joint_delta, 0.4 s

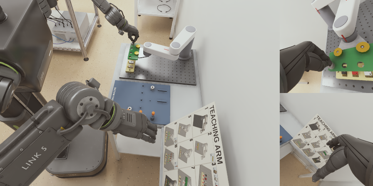R joints 147 79 -129 129 80 -73 51, 443 -300 355, 0 0 -100, 100 0 0, 81, tips 13 -10 103, 18 89 104, 3 90 105, -11 90 102, -24 88 86. L joints 96 78 -122 122 36 -58 87, 460 357 125, 0 0 -100, -93 -36 0, 0, tips 11 -45 101, 18 -40 104, 5 -48 103, -9 -34 53, -18 -34 47. Torso joints 767. Base. Camera 439 -487 807, 5 57 -82, 100 -5 2

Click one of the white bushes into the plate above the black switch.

R497494499496501503501500t500500500 L480487495484481515518500t501506502i503498501m500497502r500499497l500499498 B500500500
